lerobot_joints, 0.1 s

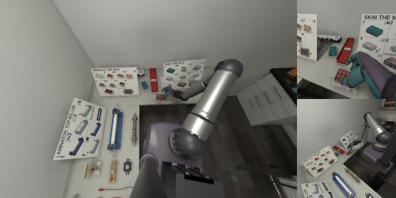R joints 24 71 16 107 -64 -36 45, 496 101 942, -10 59 -80, 98 19 1, 30, tips 15 16 125, 15 78 126, 7 43 74, -10 40 66, -22 39 60. Torso joints 904. Base. Camera 5 163 1769, 45 7 -89, 16 -99 0
{"j1.pos": 24.1, "j2.pos": 70.5, "j3.pos": 15.9, "j4.pos": 107.4, "j5.pos": -64.3, "j6.pos": -36.2, "j7.pos": 45.2, "grip.pos": 31, "thumb_x.pos": 15.0, "thumb_y.pos": 16.1, "thumb_z.pos": 124.9, "index_x.pos": 15.3, "index_y.pos": 78.0, "index_z.pos": 126.0, "middle_x.pos": 6.6, "middle_y.pos": 43.3, "middle_z.pos": 73.7, "ring_x.pos": -9.5, "ring_y.pos": 39.8, "ring_z.pos": 65.7, "little_x.pos": -21.5, "little_y.pos": 39.0, "little_z.pos": 59.6, "t1.pos": 903.9, "forward.pos": 0.0, "left.pos": 0.0, "turn_left.pos": 0.0}

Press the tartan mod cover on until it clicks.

{"j1.pos": 27.9, "j2.pos": 63.6, "j3.pos": 17.8, "j4.pos": 113.6, "j5.pos": -70.2, "j6.pos": -36.2, "j7.pos": 52.1, "grip.pos": 73, "thumb_x.pos": 14.9, "thumb_y.pos": -12.3, "thumb_z.pos": 122.9, "index_x.pos": 15.4, "index_y.pos": 105.3, "index_z.pos": 123.9, "middle_x.pos": 6.6, "middle_y.pos": 43.3, "middle_z.pos": 73.8, "ring_x.pos": -9.6, "ring_y.pos": 39.8, "ring_z.pos": 65.8, "little_x.pos": -20.5, "little_y.pos": 39.4, "little_z.pos": 59.7, "t1.pos": 903.8, "forward.pos": 0.2, "left.pos": 0.0, "turn_left.pos": 0.0}
